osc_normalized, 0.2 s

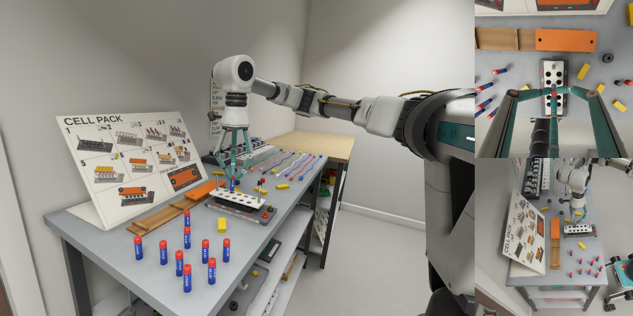R 503 -160 103, 0 0 -100, -60 -80 0, 9, tips 0 -9 199, 10 6 199, -10 6 199. Base. Camera 278 393 325, 35 -90 -27, -93 -37 5

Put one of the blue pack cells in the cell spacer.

[0.009, -0.033, -0.020, 0.000, 0.000, 0.000, 1.00, 0.000, 0.000, 0.000, 0.000, 0.000, 0.000, 0.000, 0.000, 0.000, 0.000, 0.000, 0.000]
